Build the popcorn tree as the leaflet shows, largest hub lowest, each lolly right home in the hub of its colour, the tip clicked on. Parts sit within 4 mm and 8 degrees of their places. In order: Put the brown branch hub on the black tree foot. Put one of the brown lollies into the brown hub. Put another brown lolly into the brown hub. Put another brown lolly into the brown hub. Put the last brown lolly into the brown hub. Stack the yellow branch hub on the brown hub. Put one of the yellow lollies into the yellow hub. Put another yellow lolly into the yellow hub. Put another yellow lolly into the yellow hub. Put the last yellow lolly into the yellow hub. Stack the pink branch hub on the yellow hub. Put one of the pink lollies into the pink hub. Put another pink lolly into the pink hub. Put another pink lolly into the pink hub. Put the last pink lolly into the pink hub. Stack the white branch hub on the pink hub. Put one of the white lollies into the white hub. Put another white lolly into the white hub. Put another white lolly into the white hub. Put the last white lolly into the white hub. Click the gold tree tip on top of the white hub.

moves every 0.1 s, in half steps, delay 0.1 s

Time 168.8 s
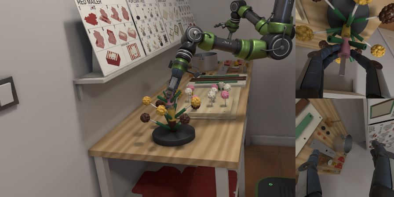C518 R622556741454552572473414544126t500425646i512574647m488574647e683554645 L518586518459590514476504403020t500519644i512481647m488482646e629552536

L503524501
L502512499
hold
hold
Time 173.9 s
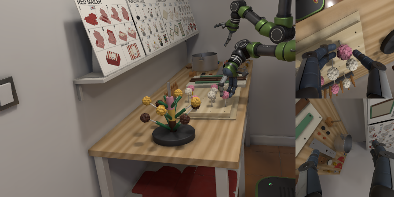C518 R622556741454552572473414544126t500425646i512574647m488574647e683554645 L585608573469595489431470435039t500528645i512471647m488471646e660551518

Li500505500
Lt500498500i500505500m500505500
Li500501500m500501500
Lt500495499i500503499m500503499
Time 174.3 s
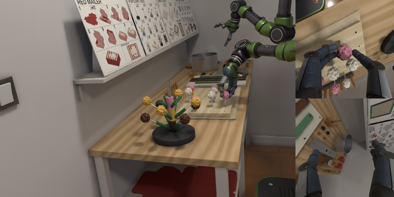C518 R622556741454552572473414544126t500425646i512574647m488574647e683554645 L585609573469595489430470435035t500526645i512475647m488474647e660551517

Lt500491497i500505498m500505498
Lt500491497m500506498
Lt500491497i500507498m500507498
Lt500492498
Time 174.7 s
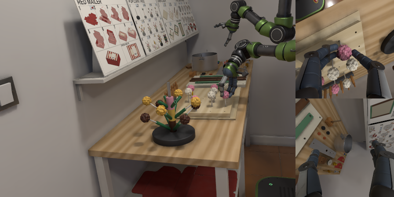C518 R622556741454552572473414544126t500425646i512574647m488574647e683554645 L585609573469595489430470435032t500524645i512476646m488475646e660551518

hold
hold
L502484499t500490497i500509498m500509498
L502466499
L502450499
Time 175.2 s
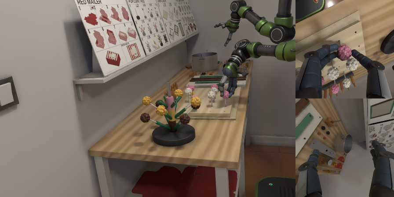C518 R622556741454552572473414544126t500425646i512574647m488574647e683554645 L585608573469595489430470435031t500524645i512476646m488475646e660551517

L501442497m500509498
L501444497
L501452497
L503468498
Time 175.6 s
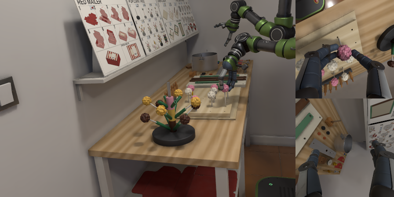C518 R622556741454552572473414544126t500425646i512574647m488574647e683554645 L585599573469595489430470435031t500524644i512477646m488476646e660551517

hold
L502492499
hold
hold
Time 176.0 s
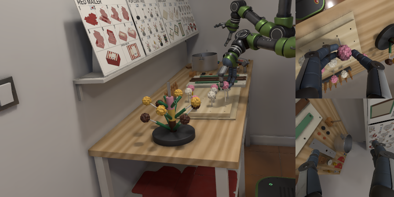C518 R622556741454552572473414544126t500425646i512574647m488574647e683554645 L585597573469595489430470435031t500524644i512477646m488476646e660551517

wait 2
L491490487498500508500
L479478471495498518500
L463464450491496530500
L450454434489496538500
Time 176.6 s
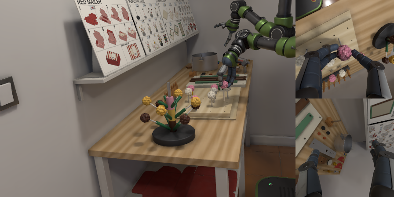C518 R622556741454552572473414544126t500425646i512574647m488574647e683554645 L583595571465593488432466435031t500524644i512477646m488476646e661551516

L441446424486494545500
L435442418485494550500
L433440415484494553500
L432440413484494553500
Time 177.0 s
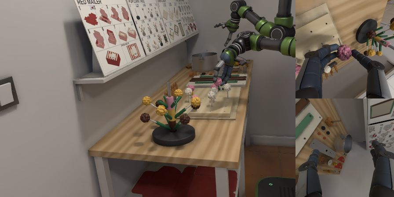C518 R622556741454552572473414544126t500425646i512574647m488574647e683554645 L574587559446582480444448436031t500524644i512477646m488476646e665549513

L432444413484494553500
L432450413484492553500
L431458411483492554500
L432466413483492554500
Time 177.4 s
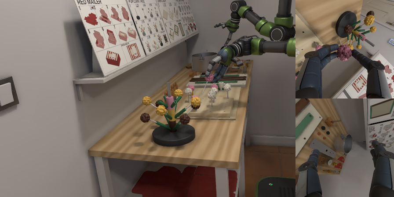C518 R622556741454552572473414544126t500425646i512574647m488574647e683554645 L562578546427562472463430439031t500524644i512477646m488476646e672548514

L437476421485494550500
L442486433486496545500
L449500447
L452512459495498518500
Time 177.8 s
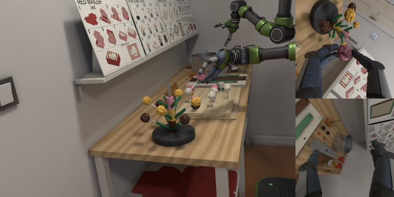C518 R622556741454552572473414544126t500425646i512574647m488574647e683554645 L552574534415540466485419444031t500524644i512477646m488476646e676548520

L464514473
L477512484
hold
L497504495
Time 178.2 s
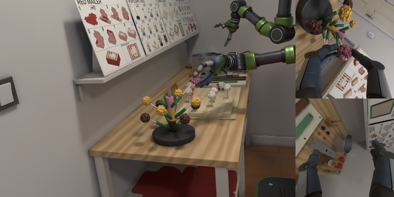C518 R622556741454552572473414544126t500425646i512574647m488574647e683554645 L547575530413535465489417445031t500524644i512477646m488476646e674550526

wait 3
L502498499
hold
hold
L501500497
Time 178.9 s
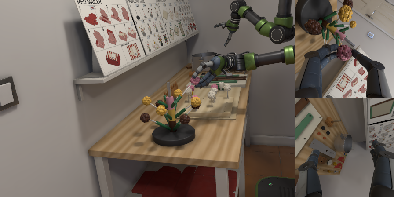C518 R622556741454552572473414544126t500425646i512574647m488574647e683554645 L546576530413535465489417445031t500524644i512477646m488476646e673550527

L500502496
L497502495498500501500
L498502497
L496502498
hold
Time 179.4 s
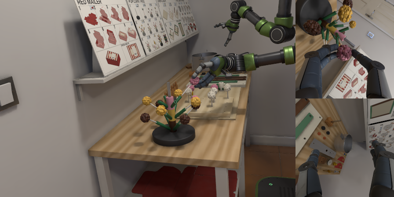C518 R622556741454552572473414544126t500425646i512574647m488574647e683554645 L546576530413534464489417446031t500524644i512477646m488476646e673550527

hold
L499500498
hold
hold
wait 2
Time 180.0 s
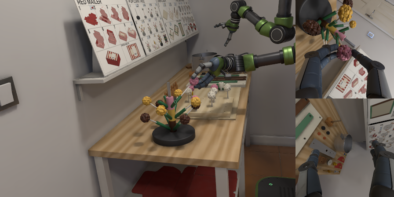C518 R622556741454552572473414544126t500425646i512574647m488574647e683554645 L545577529413534464490417446031t500524644i512477646m488476646e673550527

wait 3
L502500499
L501502497
hold
L498502497
L496502498
L496502498
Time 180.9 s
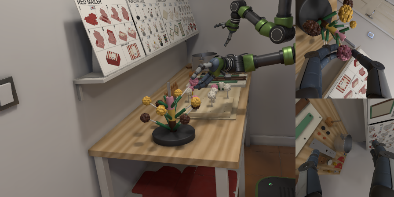C518 R622556741454552572473414544126t500425646i512574647m488574647e683554645 L545577529413534464489417446031t500524644i512477646m488476646e672550528

L496502498
L498502497
hold
hold
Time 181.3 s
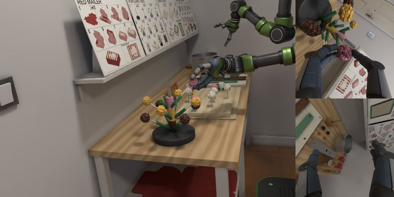C518 R622556741454552572473414544126t500425646i512574647m488574647e683554645 L544577529413534464489417446031t500524644i512477646m488476646e672550528

hold
L495506496
L487512491
L481518489
L478520488
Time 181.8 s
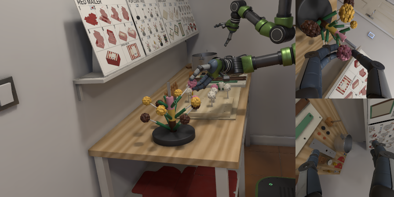C518 R622556741454552572473414544126t500425646i512574647m488574647e683554645 L543579528413534464490417446031t500524644i512477646m488476646e671551529

L479518490
L483514492
L490508492
hold
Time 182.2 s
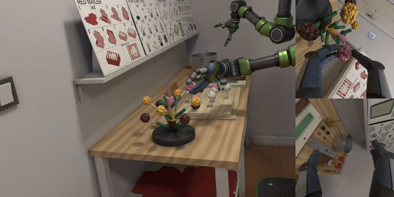C518 R622556741454552572473414544126t500425646i512574647m488574647e683554645 L539581527413534464490417446030t500524644i512477646m488476646e668552531

L498504497
hold
hold
L499500498t500493498i500506498m500507498
L502500499t500498500i500502500m500502500
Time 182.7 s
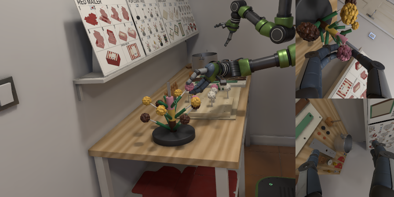C518 R622556741454552572473414544126t500425646i512574647m488574647e683554645 L539581527413534464490416446031t500524644i512477646m488476646e668552531

Lt500501500i500499500m500499500
Lt500502500i500497500m500497500
Lt500503500i500496500m500496500
Lt500504500i500496500m500496500
Lt500505500i500494500m500495500
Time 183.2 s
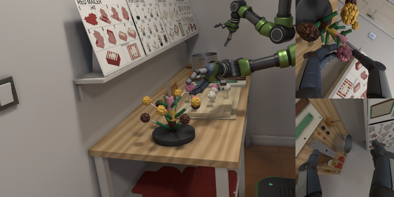C518 R622556741454552572473414544126t500425646i512574647m488574647e683554645 L539582527413534464489417446037t500527645i512474646m488473646e668552531

Lt500505500
hold
L502498499
L504496502t500501501
L514486517
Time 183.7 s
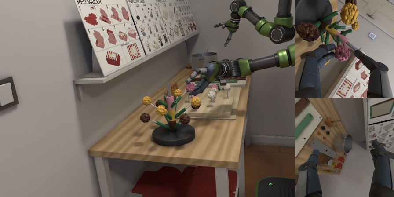C518 R622556741454552572473414544126t500425646i512574647m488574647e683554645 L539582527413534464489417446047t500532645i512469646m488468646e668552531

L528476536502500499500t500502500i500498500m500498500
L548478560513500494500t500502500
L566486576523500488500i500498500
L582502590534502478500
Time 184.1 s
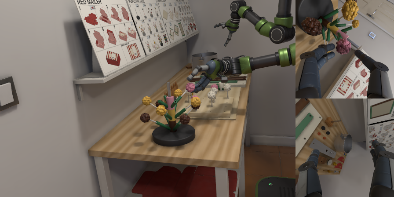C518 R622556741454552572473414544126t500425646i512574647m488574647e683554645 L542579531413535465489417445050t500534645i512467646m488467646e669551528

L592516598536504472500
L598526604537510464500
L599534610532514461500
L598536615528520458500
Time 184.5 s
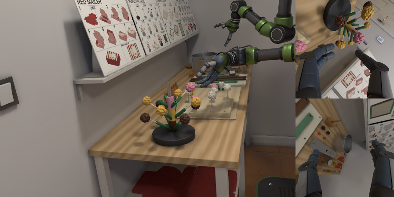C518 R622556741454552572473414544126t500425646i512574647m488574647e683554645 L555580546418550473479430432051t500535645i512466646m488467646e670549519

L594538620522524460500
L589538623518526462500
L582538628514528462500
L574536633509528466500
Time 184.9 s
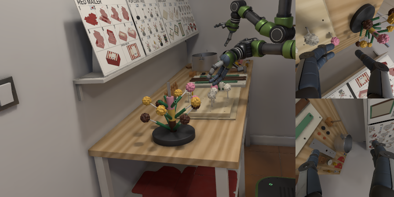C518 R622556741454552572473414544126t500425646i512574647m488574647e683554645 L569586564428568489459445427051t500535645i512466646m488467646e665549512

L566534639507526470500
L554534643504524473500
L547532646503522479500
L533530640502518482500
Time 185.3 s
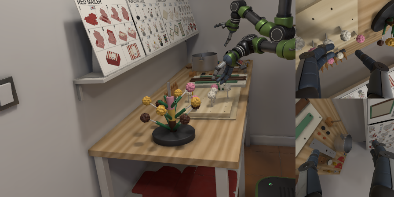C518 R622556741454552572473414544126t500425646i512574647m488574647e683554645 L580592585439579501441456432051t500535645i512466646m488467646e656551516

L526528629501516487500
L511532595501512490500
L502536563
L496532531
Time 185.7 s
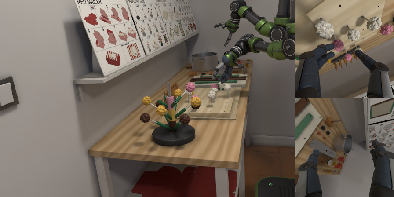C518 R622556741454552572473414544126t500425646i512574647m488574647e683554645 L584597605446584506433461437051t500535645i512466646m488467646e650554530

L496522512
L497512502
hold
hold
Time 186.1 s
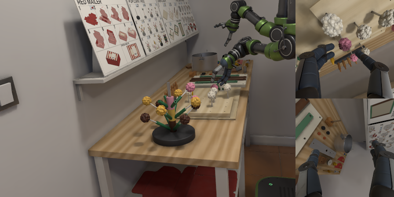C518 R622556741454552572473414544126t500425646i512574647m488574647e683554645 L584601609447585507431462438051t500535645i512466646m488467646e649554533

hold
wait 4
L500500496
hold
hold
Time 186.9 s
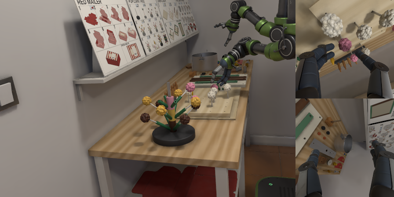C518 R622556741454552572473414544126t500425646i512574647m488574647e683554645 L583602609447585508431462438051t500535645i512466646m488467646e649554533

hold
hold
L497512495
L491526494t500496500i500504500m500504500
L487538491t500497500i500502500m500501500
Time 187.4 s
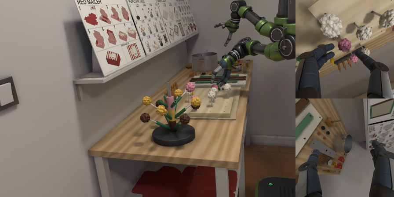C518 R622556741454552572473414544126t500425646i512574647m488574647e683554645 L583603609447585508431462438051t500535645i512466646m488467646e649554533

L486538493t500494499i500504500m500504500
L490528495t500499500i500501500m500501500
Lt500496500i500503500m500503500
Lt500501500i500500501m500499500
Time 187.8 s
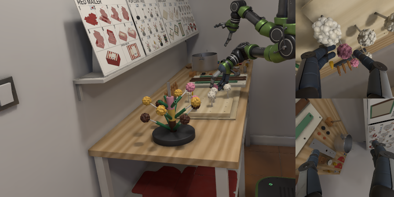C518 R622556741454552572473414544126t500425646i512574647m488574647e683554645 L581608608447585507431462438044t500530645i512470646m488470646e649554534

Lt500497500i500502500m500502500
L501500497t500497500i500503500m500503500
Lt500496501i500506500m500510501
Lt500496500m500509500
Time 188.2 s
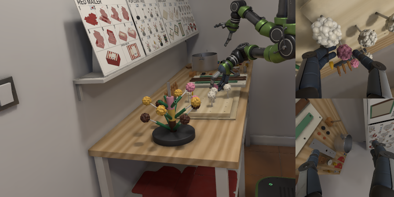C518 R622556741454552572473414544126t500425646i512574647m488574647e683554645 L581609608447585508431462438038t500527645i512472647m488472646e649554534

Lt500498500i500505500m500501500
Lt500500499i500505500
Lt500497499i500502499m500504499
Lt500493499i500503499m500508499
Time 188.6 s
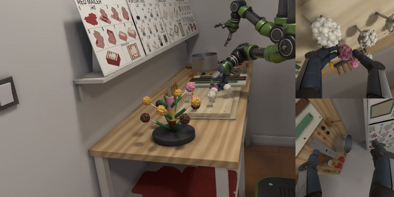C518 R622556741454552572473414544126t500425646i512574647m488574647e683554645 L581609608447585508431462438035t500527645i512476647m488474647e649554534

Lt500493499m500506499
Li500504499
Lt500494498m500506498
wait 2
L502482499t500492498i500506498m500507498
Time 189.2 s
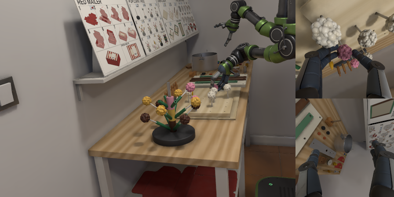C518 R622556741454552572473414544126t500425646i512574647m488574647e683554645 L581609608447585508431462438032t500526645i512476647m488476647e649554534

L502466499m500508498
L502450499
L502442496
L502444496
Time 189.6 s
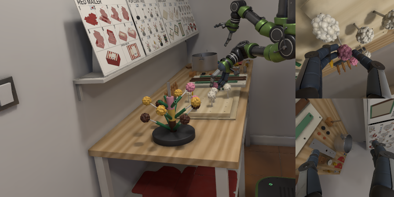C518 R622556741454552572473414544126t500425646i512574647m488574647e683554645 L581605608447585508431462438032t500525645i512477646m488476647e649554533

L502452496
L501468497
hold
hold
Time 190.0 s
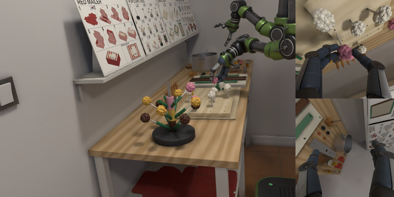C518 R622556741454552572473414544126t500425646i512574647m488574647e683554645 L581597608447585508431463438032t500525645i512477646m488476647e649554533

hold
L502498499
hold
L499498498
L480492491497496502500
L456486483492492505500
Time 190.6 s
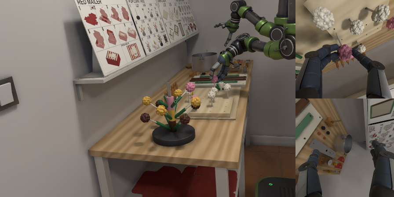C518 R622556741454552572473414544126t500425646i512574647m488574647e683554645 L581597608447585508431462438032t500525645i512477646m488476647e649554533

L425476472484486508500
L401466461479482511500
L385458448475478514500
L381454434474476515500t500491498i500506499m500509498
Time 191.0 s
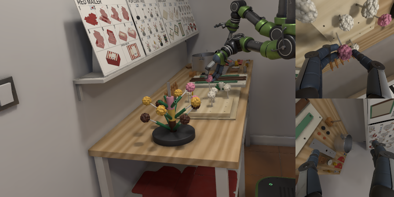C518 R622556741454552572473414544126t500425646i512574647m488574647e683554645 L571594605445583499435456437032t500525645i512477646m488476647e648554537

L382452424471474514500t500490497i500507498
L385450415470474512500t500489497i500508498m500510497
L389450410468472509500
L390452404468472506500m500511497
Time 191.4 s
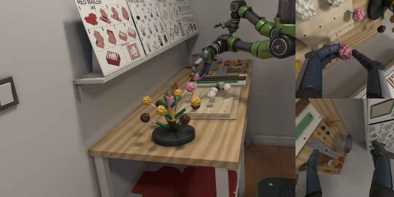C518 R622556741454552572473414544126t500425646i512574647m488574647e683554645 L553587594441578480447444437031t500525645i512477646m488477647e643554544

L391454401467470505500
L393456400466470503500
L393460397463470498500
L394464399460472493500
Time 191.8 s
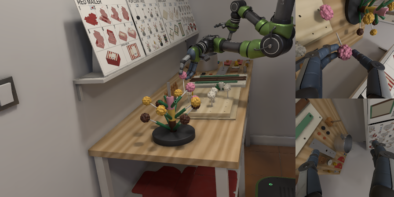C518 R622556741454552572473414544126t500425646i512574647m488574647e683554645 L536580580444572459457432440031t500525645i512477646m488477646e635552551

L394468402458472487500
L397474407459474484500
L403480415460478478500
L411484424462480474500
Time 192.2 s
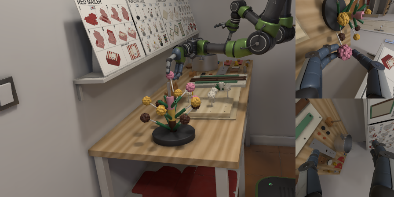C518 R622556741454552572473414544126t500425646i512574647m488574647e683554645 L520575565455563437462422450031t500525645i512477646m488477646e621548557

L426490436464484473500
L441496445468486476500
L465506449477490484500
L483516451t500493498i500504499m500507498
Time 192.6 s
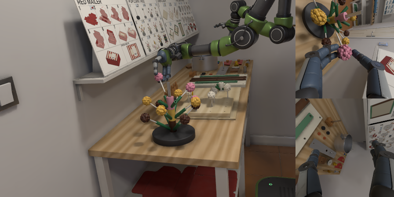C518 R622556741454552572473414544126t500425646i512574647m488574647e684554645 L508573554470554421455419462031t500525645i512478646m488477646e606541562

L497518462495498496500
L503514472
Li500505499m500508498
hold
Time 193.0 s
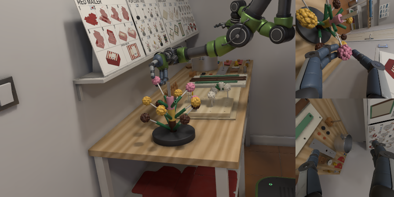C518 R622556741454552572473414544126t500425646i512574647m488574647e684554645 L506576548474551418453419465031t500525645i512477646m488477646e602539561

hold
hold
hold
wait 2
L509496499
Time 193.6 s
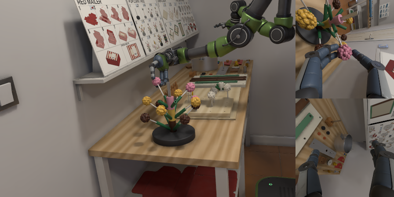C518 R622556741454552572473414544126t500425646i512574647m488574647e684554645 L506576547474550418453419465031t500525645i512477646m488477646e603540561

L514496500501502502500
L513496499
L509500496
hold
